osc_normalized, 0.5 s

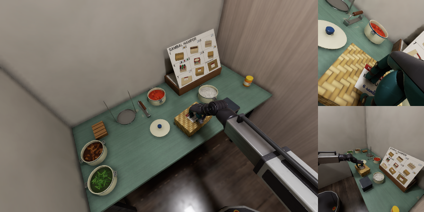R 716 -289 99, 0 0 -100, 98 -20 0, 30, tips 15 25 121, 24 70 123, 6 71 122, -8 31 78, -18 32 71. Base. Camera 476 166 847, 49 -40 -77, -72 -69 -11

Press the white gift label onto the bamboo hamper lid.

[0.006, -0.002, 0.079, 0.000, 0.000, 0.000, 0.34, 0.000, 0.000, 0.000, 0.000, 0.000, 0.000, 0.000, 0.000, 0.000, 0.000, 0.000, 0.000, 0.000, 0.000, 0.000, 0.000, 0.000, 0.000]
